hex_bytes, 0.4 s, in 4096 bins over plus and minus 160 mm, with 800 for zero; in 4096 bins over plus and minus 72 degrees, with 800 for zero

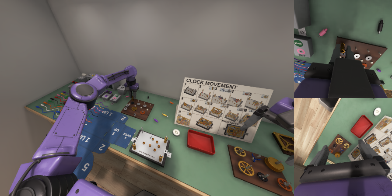R 340 274 133, 0 100 0, -44 0 90, 94. L -112 498 603, 0 100 0, 94 0 -34, 21. Base. Head 20 40. Camera 547, 0 65 76, 100 0 0

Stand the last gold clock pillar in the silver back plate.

800800800800800800000800800800800800800FFA800800800800800
